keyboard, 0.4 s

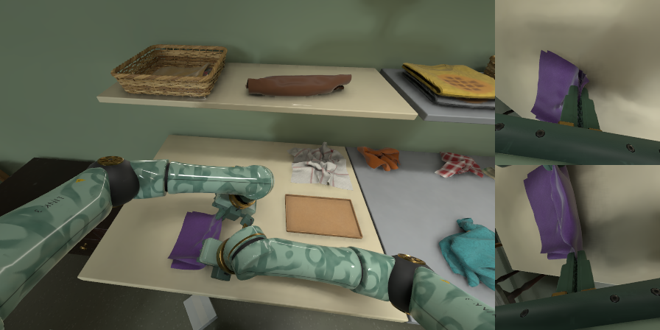R -95 534 175, -48 85 22, 86 51 -9, 3. L -82 536 302, -50 86 6, 86 50 -9, 3. Base. Head 6 46. Camera 1406, 0 72 70, 100 0 0

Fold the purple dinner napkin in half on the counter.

R> d18 f16 s2 j2 z2 L> d17 f17 s2 j2 z2
